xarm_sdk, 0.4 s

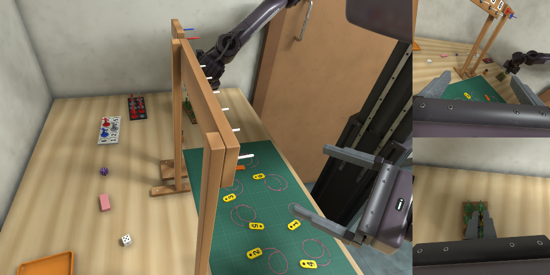R 204 -511 56, -14 -59 -80, -98 17 5, 6. L 337 65 238, 30 -94 -16, -85 -34 40, 110. Base. Camera 650 179 540, -46 -62 -64, -83 55 6
right.set_servo_cartesian([204.1, -511.0, 56.2, 176.1, -37.1, -97.4])
right.set_gripper_position(46)
left.set_servo_cartesian([337.3, 64.8, 238.1, 112.3, -64.4, -2.8])
left.set_gripper_position(850)
base.move(0.0, 0.0, 0.0)

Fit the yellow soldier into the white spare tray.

right.set_servo_cartesian([258.3, -516.8, 99.8, 173.8, -35.0, -86.6])
right.set_gripper_position(34)
left.set_servo_cartesian([337.0, 65.2, 238.1, 112.3, -64.5, -2.8])
